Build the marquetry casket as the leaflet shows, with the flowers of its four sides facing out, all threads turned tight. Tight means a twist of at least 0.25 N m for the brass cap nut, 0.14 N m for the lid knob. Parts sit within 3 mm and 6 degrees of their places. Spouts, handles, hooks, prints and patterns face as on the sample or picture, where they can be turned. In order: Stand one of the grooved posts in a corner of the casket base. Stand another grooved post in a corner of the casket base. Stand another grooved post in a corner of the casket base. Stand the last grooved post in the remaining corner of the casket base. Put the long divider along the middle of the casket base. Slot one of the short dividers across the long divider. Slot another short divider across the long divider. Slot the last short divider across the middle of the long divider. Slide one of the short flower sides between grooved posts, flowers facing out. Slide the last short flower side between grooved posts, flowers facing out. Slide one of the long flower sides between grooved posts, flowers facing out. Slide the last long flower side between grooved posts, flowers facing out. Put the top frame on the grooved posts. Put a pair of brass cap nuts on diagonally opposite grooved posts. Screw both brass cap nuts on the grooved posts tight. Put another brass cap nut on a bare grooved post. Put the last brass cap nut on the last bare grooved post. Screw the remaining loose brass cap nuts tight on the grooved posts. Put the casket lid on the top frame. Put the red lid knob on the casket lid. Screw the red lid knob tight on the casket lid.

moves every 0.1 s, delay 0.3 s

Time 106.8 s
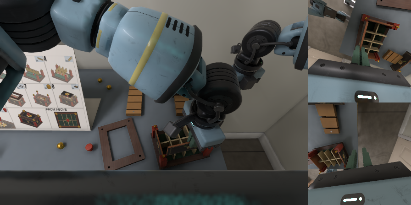C550 R568601338500600500597500522017e622524286 L531604295500600500478500598004e461517303 E500550

hold
L499506501
L499511501
L500511500500500499500
L500509500
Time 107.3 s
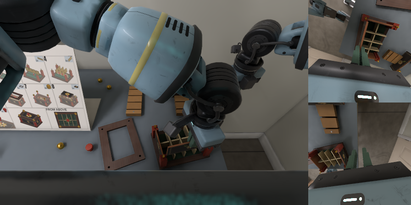C550 R568601338500600500597500522017e622524286 L531604295500600500478500598004e461518304 E500550

R500500500 L499508501
L500507500
L500505500
L500504500
hold
